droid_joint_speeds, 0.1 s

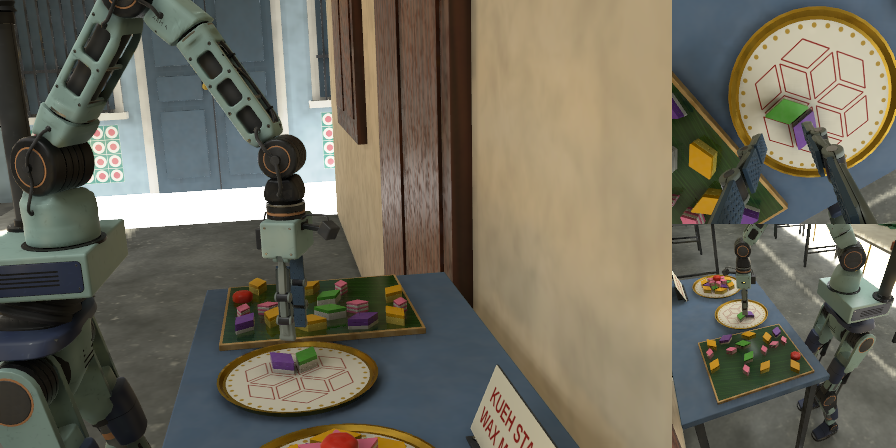R joints 26 33 7 114 -7 34 4, 446 -158 82, 0 0 -100, -31 -95 1, 50. Torso joints 428. Base. Camera 489 -1303 524, 3 97 -24, 100 -5 -5

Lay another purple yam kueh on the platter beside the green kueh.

[-0.28, 0.17, 0.16, -0.35, -0.15, 0.20, 0.28, 0.64, 0.000, 0.000, 0.000, 0.00]
